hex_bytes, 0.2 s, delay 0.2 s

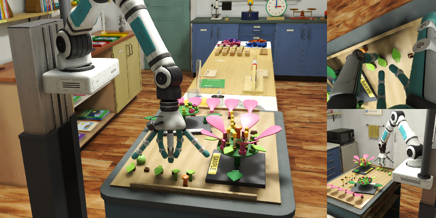R 7 542 1098, 0 99 -16, -1 16 99, 40, tips 0 -28 146, 112 -36 130, 17 23 147, -17 23 147, -111 -36 131. Base. Camera 634, -1 33 94, 100 3 0

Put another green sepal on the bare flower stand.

80180B810800800800BED800800800800800800800800800800800800800800800800800800
